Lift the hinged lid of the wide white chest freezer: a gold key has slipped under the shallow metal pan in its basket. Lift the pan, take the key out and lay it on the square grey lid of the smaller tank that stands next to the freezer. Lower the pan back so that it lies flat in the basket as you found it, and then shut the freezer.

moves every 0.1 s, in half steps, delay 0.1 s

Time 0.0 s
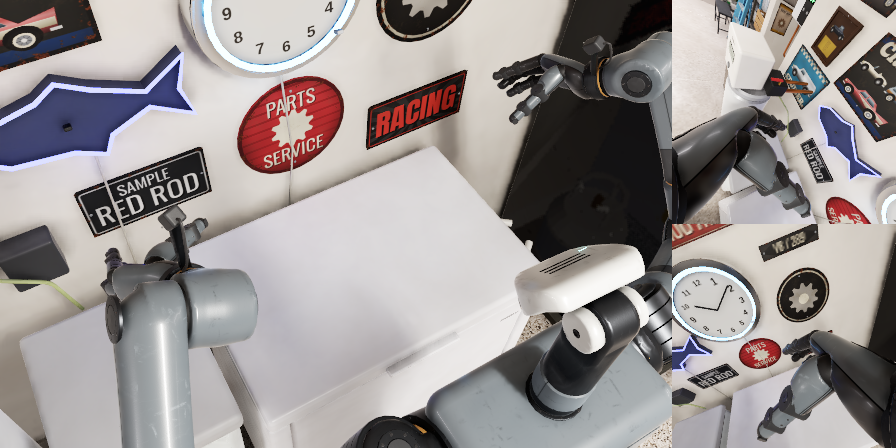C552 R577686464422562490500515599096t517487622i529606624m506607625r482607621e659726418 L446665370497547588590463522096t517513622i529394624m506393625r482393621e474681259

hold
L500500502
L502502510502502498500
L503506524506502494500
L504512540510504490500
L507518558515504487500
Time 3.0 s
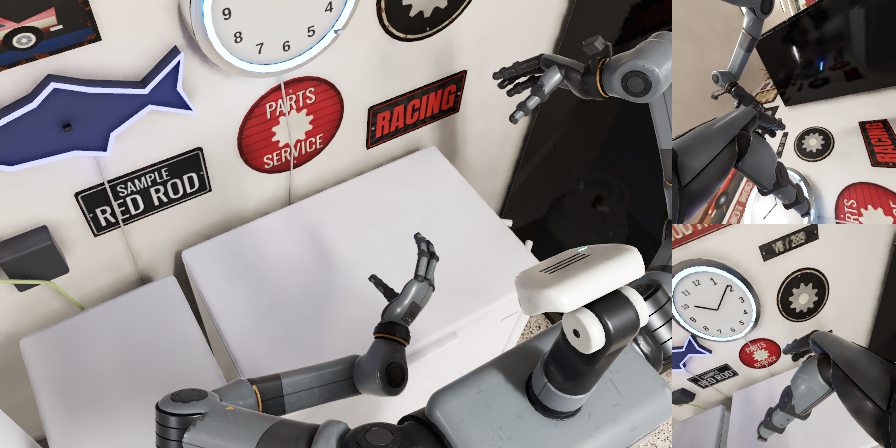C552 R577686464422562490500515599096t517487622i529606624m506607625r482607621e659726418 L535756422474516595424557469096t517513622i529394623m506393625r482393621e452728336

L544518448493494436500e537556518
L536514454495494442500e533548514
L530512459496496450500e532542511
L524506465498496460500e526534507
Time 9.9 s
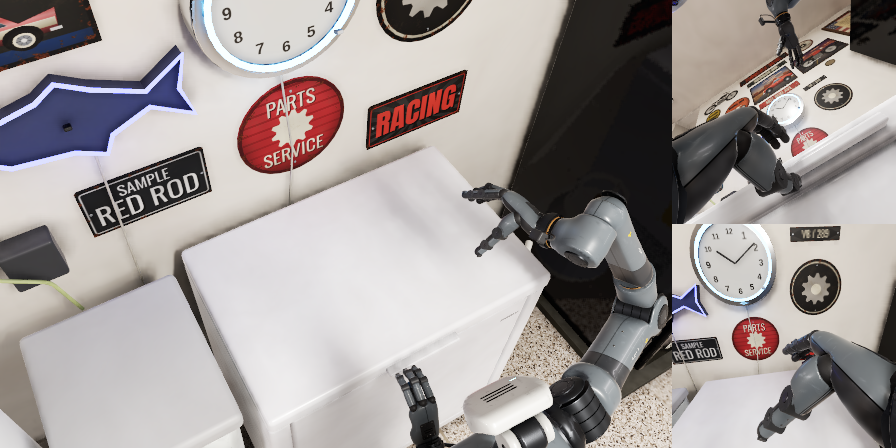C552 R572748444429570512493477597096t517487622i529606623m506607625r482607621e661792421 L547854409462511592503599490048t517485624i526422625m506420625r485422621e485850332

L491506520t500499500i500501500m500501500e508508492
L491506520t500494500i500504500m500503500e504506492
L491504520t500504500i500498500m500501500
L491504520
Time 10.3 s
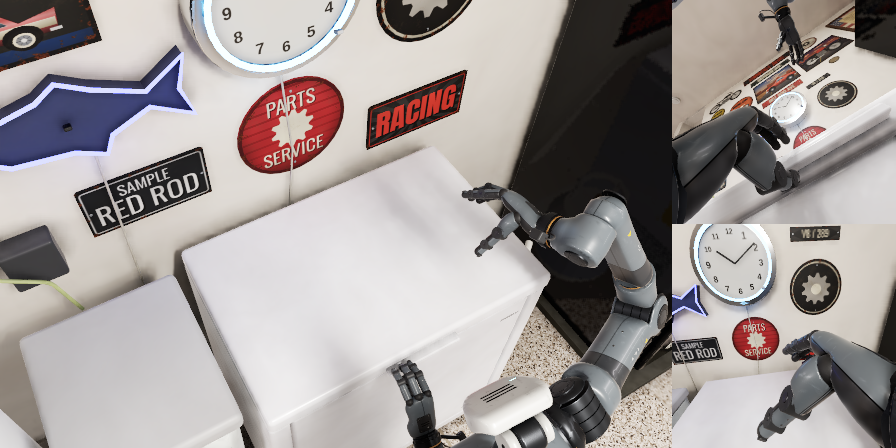C552 R571748444429570512493477597096t517487622i529606623m506607625r482607621e661793421 L545855412460510591504599491041t517481624i526425625m506422624r485422621e486852331

L491504520
L493504516
L496502508
Lm500499501
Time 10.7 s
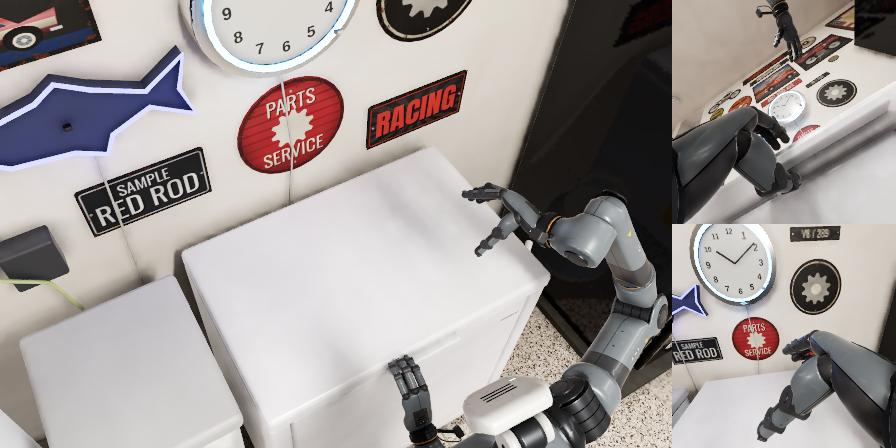C552 R572748444429570512493477597096t517487622i529606623m506607625r482607621e661793421 L544856416461510591504600491046t517485623i526422624m506423624r485422621e486851332

L498502504
Lt500497500i500502500m500501501r500503500
Lt500495500i500504500m500504501r500505500
Li500504500r500505500
Lt500496500i500504500m500504500r500505500
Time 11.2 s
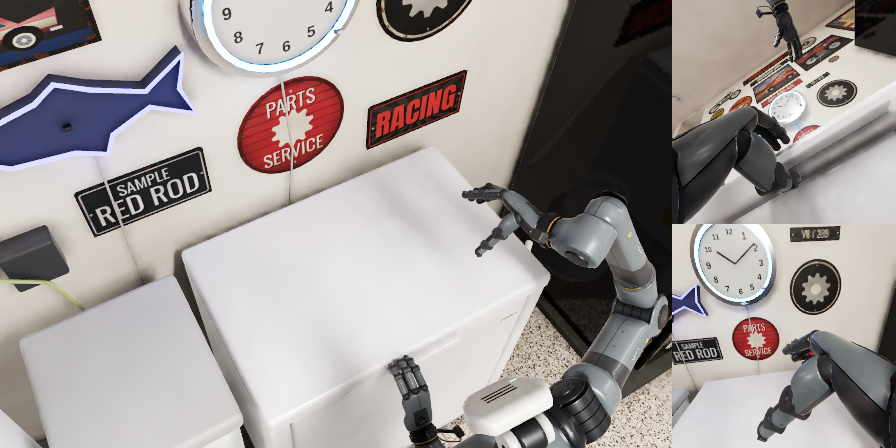C552 R572748444429570512493477597096t517487622i529606623m506607625r482607621e661793421 L544856416461510591504600491041t517481623i526425624m506425624r485426621e487851332

Lt500496500i500504500m500504500r500505500
Li500504500m500504500r500505500
Lt500497500i500504500m500504500r500505500
Lt500496500i500504500m500504501r500505500
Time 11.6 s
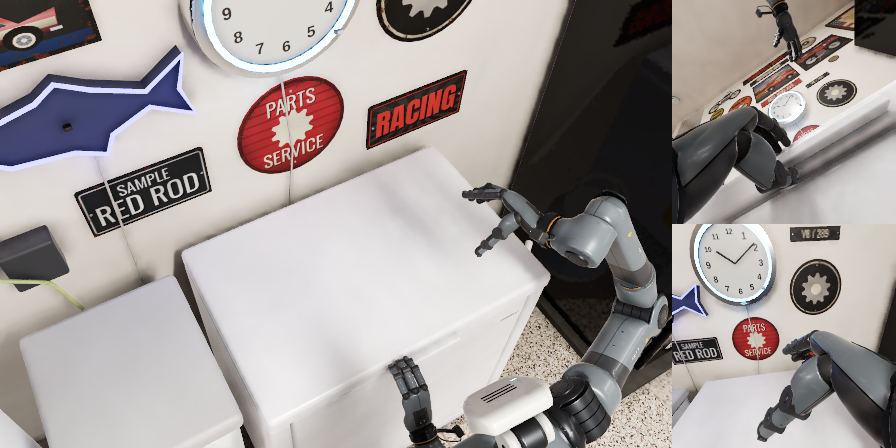C552 R572748444429570512493477597096t517487622i529606623m506607625r482607621e661793421 L544856416461510591504600491032t517477623i526430624m506430624r486432621e487851332

Li500504500m500503501r500505500
Lt500496500i500504500m500503501r500505500
Lt500496500i500504500m500504500r500505500
Lt500496500i500504500m500504500r500505500
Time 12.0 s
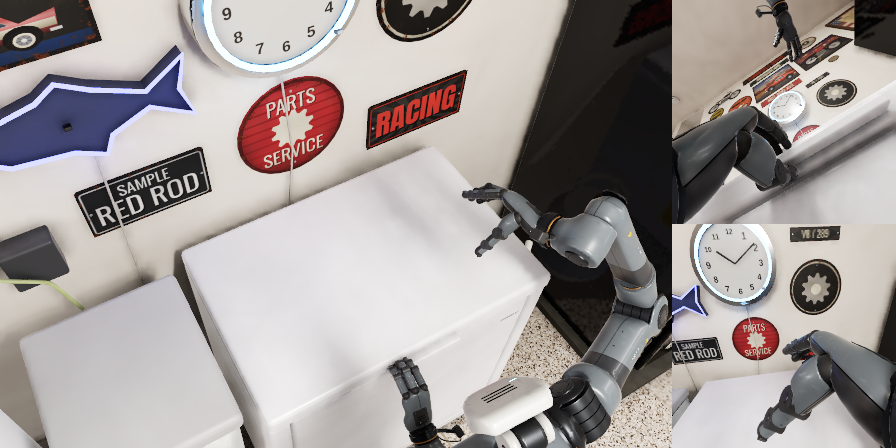C552 R572748444429570512493477597096t517487622i529606623m506607625r482607621e661793421 L544856416461510591504600491022t517473623i525435624m506435624r486438621e486851332

Lt500496500i500504500m500504500r500501500
Lt500501500i500504500m500504500
Li500504500m500504500
Li500502500m500499500
Lt500493499i500502499m500500499r500502499
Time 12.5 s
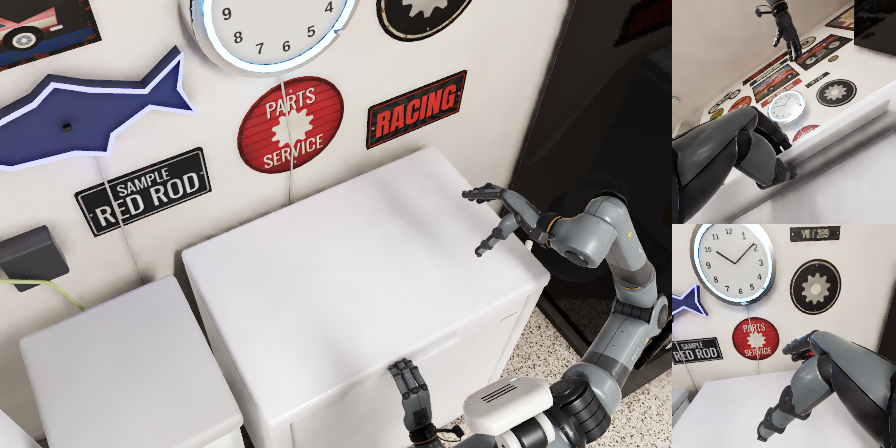C552 R572748444429570512493477597096t517487622i529606623m506607625r482607621e661793421 L544856416461510591504600491017t517473624i525439625m506439624r486439621e486851332

Lt501486497i500505498m500502499r500503499
Lt501483495i499508497m500504499
hold
R500500500 Lm500504499
Lr500504499
hold
L498496500
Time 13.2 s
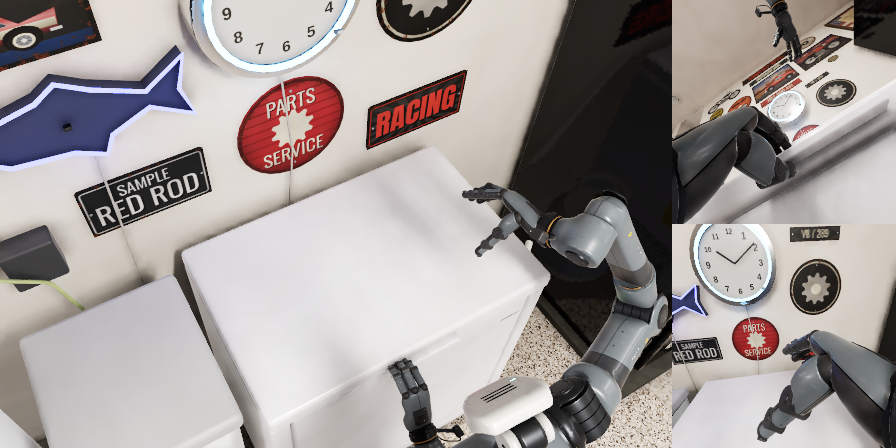C552 R572748444429570512493477597096t517487622i529606623m506607625r482607621e661793420 L544856416461510591504599491014t517469623i525440624m506439624r486439621e486851332

L498480500498502498500
L500456500494502498500
L500426498494502496500t502482495i500504498
L498398498494504496500i500502500
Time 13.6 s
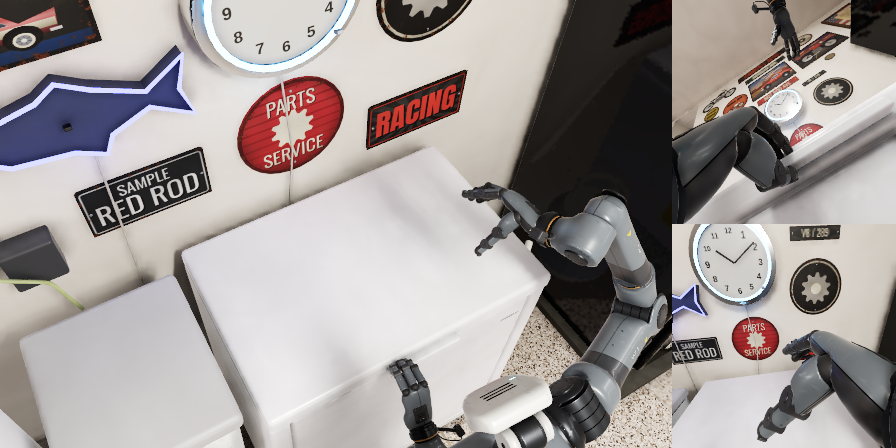C552 R571749445429570511493477597096t517487622i529606623m506607625r482607621e661793421 L544850416462516591505599485024t516485625i524447622m506442623r486443620e484850331

L496380502494506496500e469476511
L494372504492506494500e473476517
L490376510490504494500e481480521
L487380515490504496500t501475494e489482524
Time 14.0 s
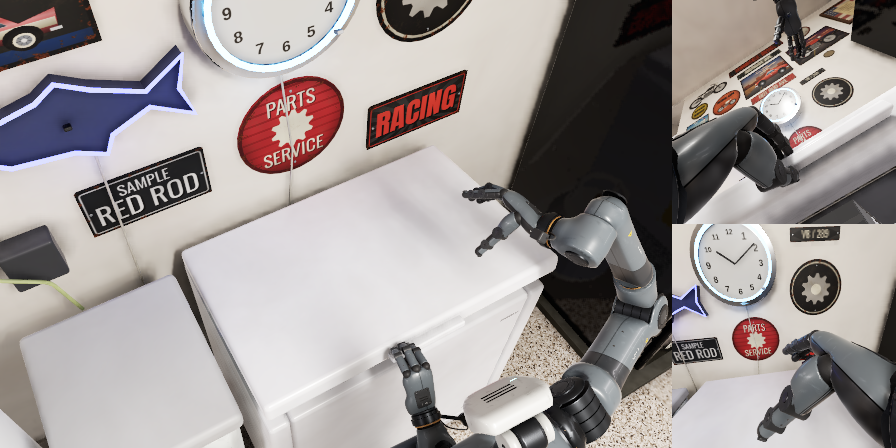C552 R572748444429570512493477597096t517487622i529606623m506607625r482607621e661793420 L543831417466524591508597478017t517477625i524447623m506443623r486443620e479847332

L487382519492504498500i500501499e495484530
L485384523492504496500t501479495e500484536
L481388527490506496500t501481495i500504498e504482542
L479390531490506498500i500506498e508478548
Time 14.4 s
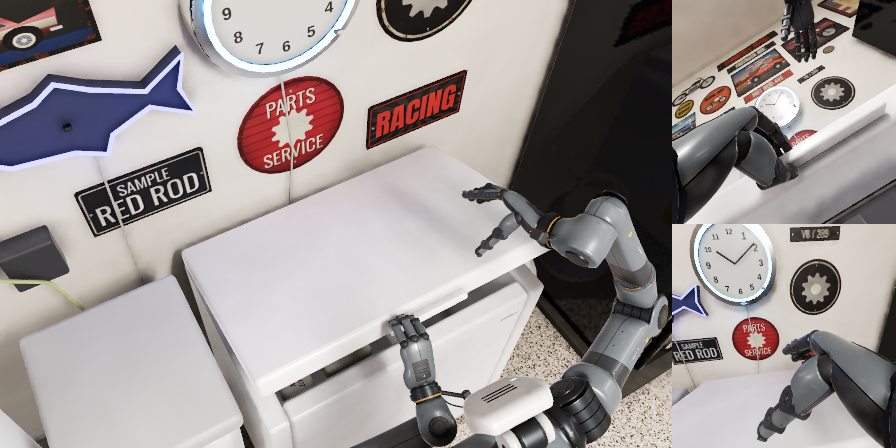C552 R572748444429570512493477597096t517487622i529606623m506607625r482607621e661793420 L540805423470534589511594468014t518472624i524443623m506442623r486443620e479843341

L478392535490504498500i499508497e513474557
L476394537490504498500e517468563
L474398541490504498500t500484496e517462563
L472400545490504498500e517456565
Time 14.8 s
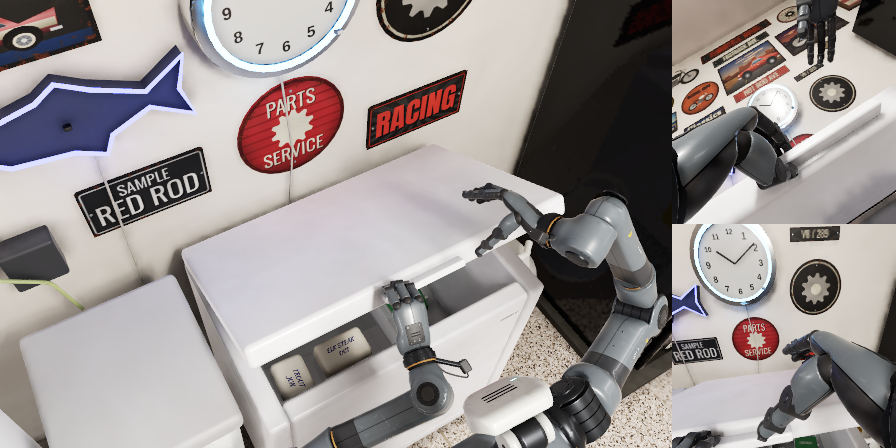C552 R572749444429570512493477597096t517487622i529606623m506607625r482607621e661793421 L536786429473542587512591460014t518472624i524442624m506442623r486443620e481839350

L472400549488506497500e515448563
L470402551488506497500e515442561
L467406555490504498500e511438557
L465408556490504498500e510434553
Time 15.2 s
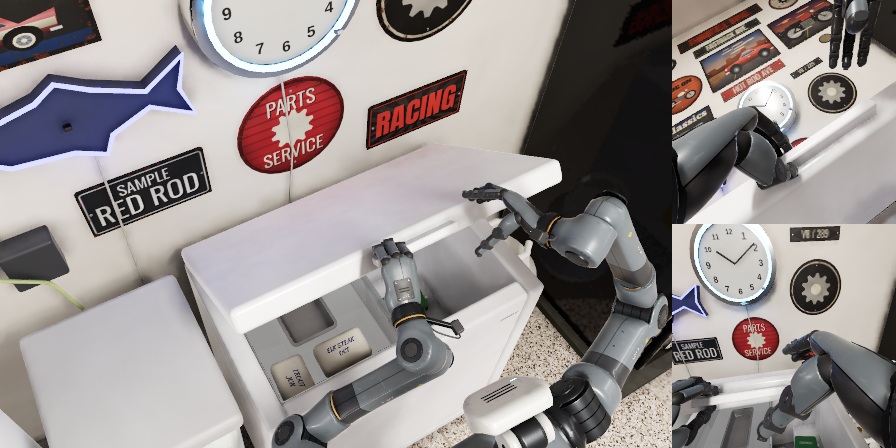C552 R572748444429570512493477597096t517487622i529606623m506607625r482607621e661793420 L530766440478552583513586450015t518473624i524442624m506442623r486443620e485828364

L465412560490504498500e498422544
L463412564490504498500e492416538
L461416566490506498500e489412530
L461420568490506498500e491414524
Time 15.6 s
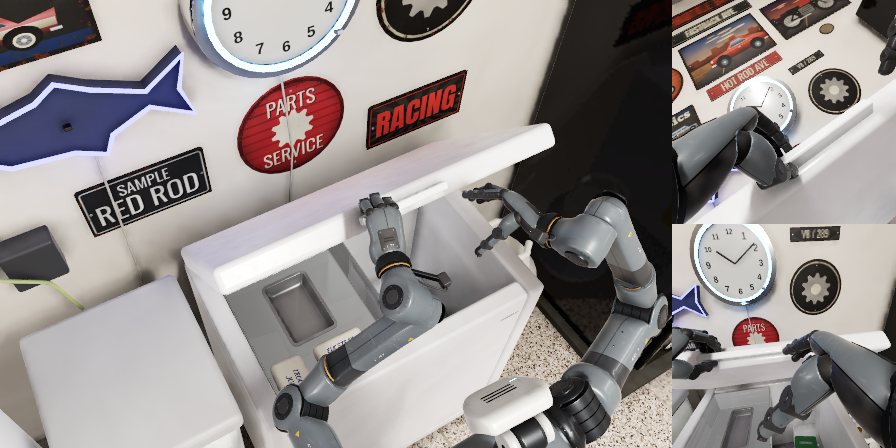C552 R572749444429570512493477597096t517487622i529606623m506607625r482607621e661793421 L523748453482560578514580442015t518474624i525442624m506443623r486443620e486812374

L459422572490504498500
L457426574490504500500
L456430576490506500500
L456434576490506498500
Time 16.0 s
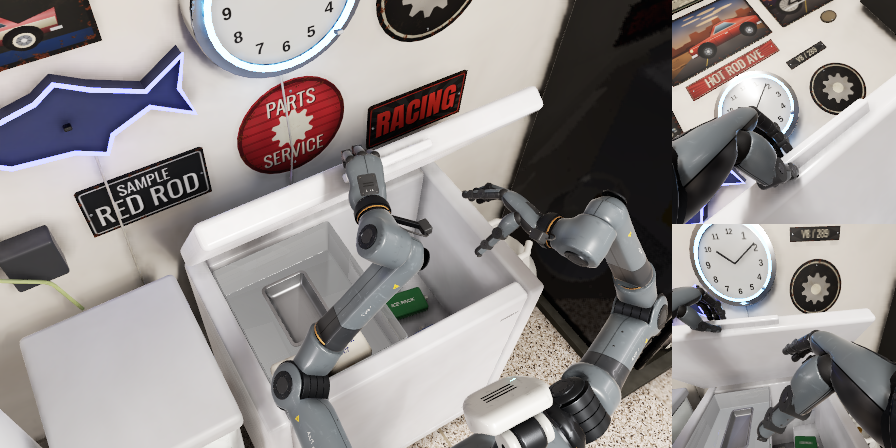C552 R572749444429570512493477597096t517487622i529606623m506607625r482607621e661793421 L514733468485568572514573433016t519474624i525442624m506443623r486443620e487793379

L459442570492504498500
L465452562494504500500t498483495
L474462547496504500500
L482472533
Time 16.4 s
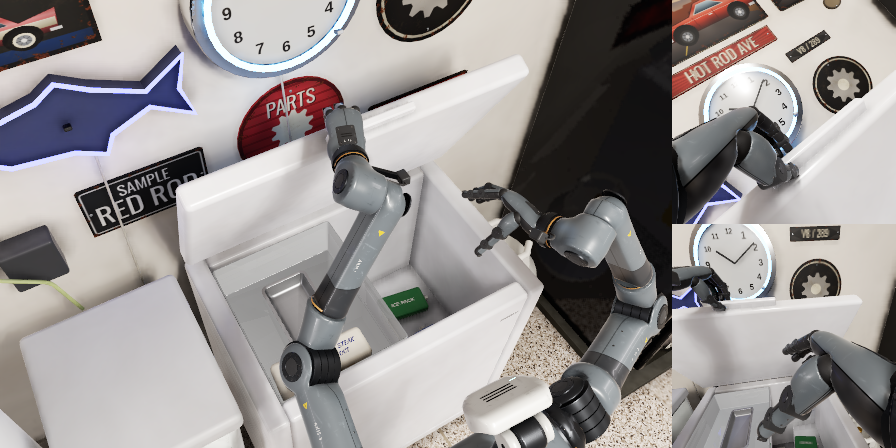C552 R572749444429570512493477597096t517487622i529606623m506607625r482607621e661793420 L506723483489574566513567427017t519474624i525441624m506443623r486443620e492775381

L491480514502502502500
L498488502
hold
hold
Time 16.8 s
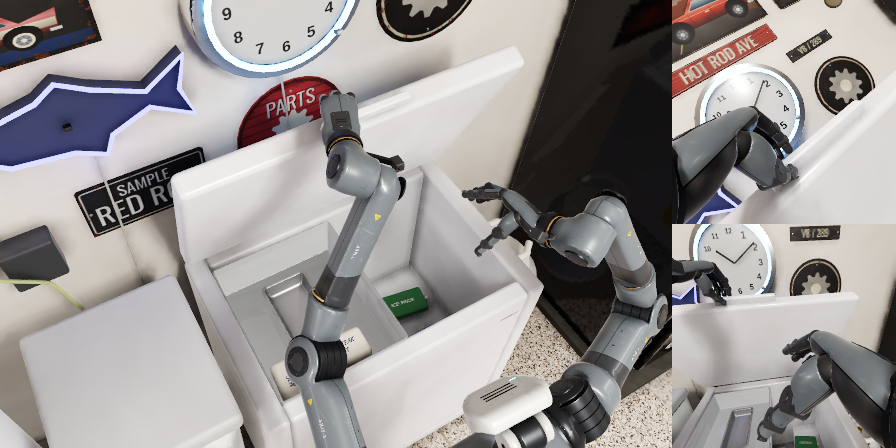C552 R572748444429570512493477597096t517487622i529606623m506607625r482607621e661793421 L505719486489574566512567427013t517473624i524444623m506443623r486443620e494769381

R496508506502498498500 L498504502500500500500t501485497i500503499
R491516512504496496500 L498502502t500496499i500501499
R491522516506494494500 Lt500501500i500500499m500499500r500499500
R489528520508494492500 L498498500i500501500m500499500r500499500
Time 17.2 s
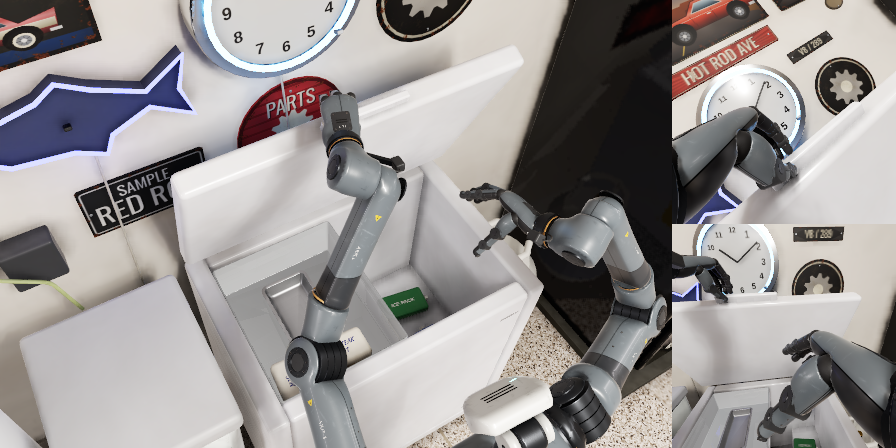C552 R571751446430571512491475596096t517487622i529606623m506607625r482607621e661794420 L505719486489574567512567427014t517473624i524444623m506443623r486443620e494769381

R487534523510492492500 L504486490t500501500i500499500
R485538527510492490500 L509472476
R483540529513490489500e492530500 L512474455502500500500t500503500i500496500m500496500r500496500
R483544529513490489500 L511486434504500500500t500507500i501487502m500488501r499487500
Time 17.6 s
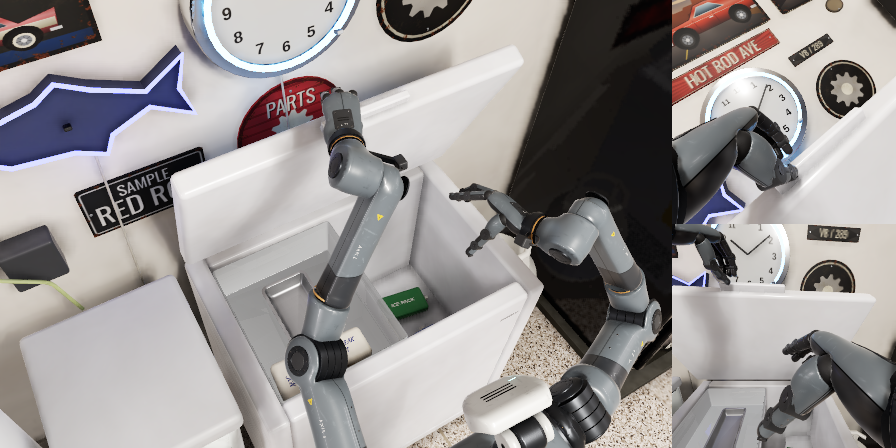C552 R568758451435575513483468593096t517487622i529606623m506607625r482607621e661799420 L506716482489574567512567427016t517475624i524443623m506441623r486442620e495767381

R481546531513490489500 L504510416506500500500t500512500i502481502m500484502r498481501
R479548531513490489500 L500528404506500502500t500508499i501484501m500485501
R479548531515490487500 L497542402506500502500i501491500e449576484
R479548527515488487500 L490550405504500500500t500496500i500501500m500499500r500501500
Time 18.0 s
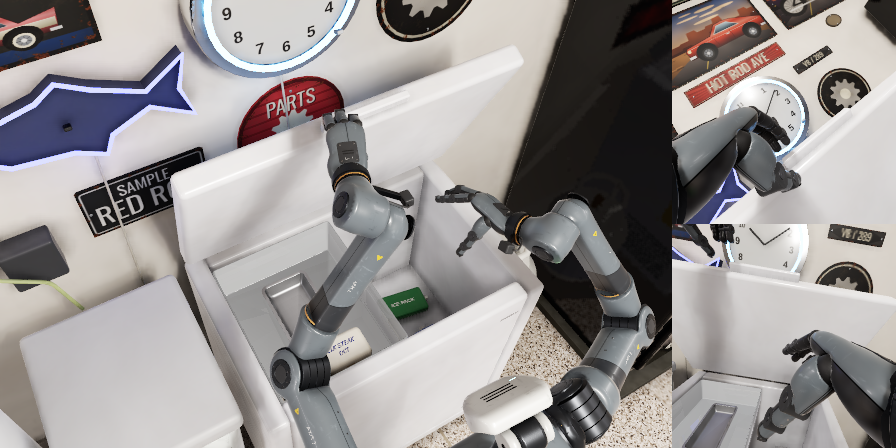C552 R564769458440579516472462588096t517487622i529606623m506607625r482607621e660806419 L507718464488570571511572431044t517485624i526424625m506424624r485423621e487777379

R477548525513490489500 L482564417t499500500i500498500m500498500r500498500
R473550523513490489500t500501500r500499500 L473576431
R471550519513490489500i500499500m500499500e490522500 L462586448494500500500
R469550515512490491500t500502501i500498501m500497500r500498500 L456590462492500500500t500502500i500498500m500498500
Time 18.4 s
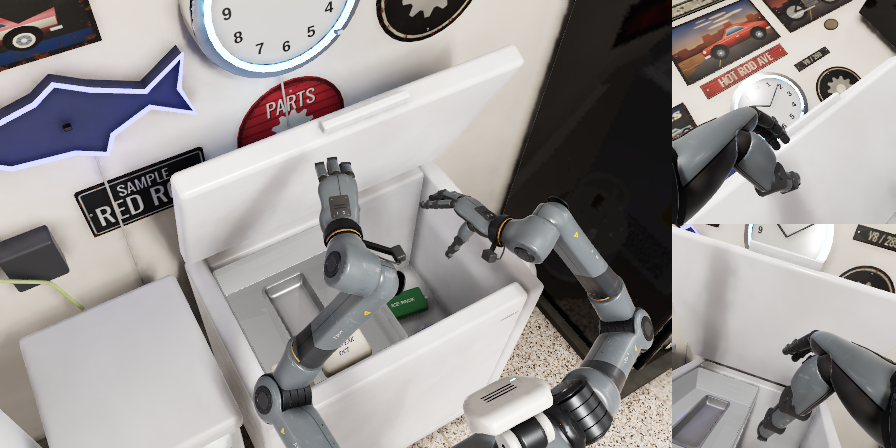C552 R559780464447582519461456581096t517488622i529606624m506607625r482606621e659809418 L503732447489568572511573432046t517484623i526422625m506422624r485421621e478794374

R467550513512490491500t500504501i500496501m500495500r500495500 L453592472490500500500m500499500
R466550508510492490500t500508502i500496501m500499500r501493500 L453592474490500498500
R466550504510492490500t500512502i499494501m500500501 L453592474490500498500
R464548500510492490500t500507500i500495500m500495500 L453592474490498500500t500501500i500499500r500499500
